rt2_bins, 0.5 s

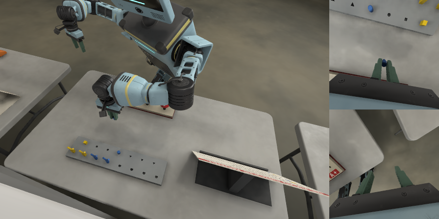R 400 -390 183, 0 -1 -100, 16 -99 1, 59. L 526 165 115, 1 1 -100, 50 -86 0, 13. Base. Camera 696 654 788, -46 -41 -79, -72 70 6

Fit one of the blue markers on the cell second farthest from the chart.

0 128 128 128 128 128 128 117 48 68 156 129 128 126 255 128 128 128
